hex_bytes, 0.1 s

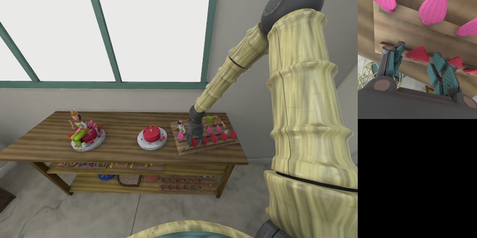R 102 636 577, 1 100 -4, 97 0 23, 62. Base. Head -19 38. Camera 701, 0 61 79, 100 0 0

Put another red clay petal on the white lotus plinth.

800800800800800800721800800800800800
